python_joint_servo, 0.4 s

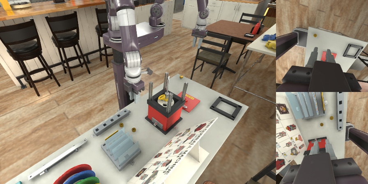R joints 30 35 29 85 1 32 61, 420 -390 273, -2 2 -100, -100 2 2, 25. L joints 23 17 28 113 0 21 70, 355 312 321, 0 0 -100, 100 5 0, 30. Torso joints 868. Base. Camera 835 -742 772, -57 52 -64, 69 73 -2
right.servo_j([0.516, 0.618, 0.503, 1.490, 0.017, 0.558, 1.057])
right.gripper.move(0.025)
left.servo_j([0.400, 0.303, 0.492, 1.972, 0.001, 0.369, 1.215])
left.gripper.move(0.030)
torso.move(0.868)
base.move(0.000, 0.000, 0.000)

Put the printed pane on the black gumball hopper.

right.servo_j([0.688, 0.954, 0.407, 1.167, -0.003, 0.643, 0.901])
right.gripper.move(0.019)
left.servo_j([0.399, 0.303, 0.493, 1.972, -0.001, 0.370, 1.218])
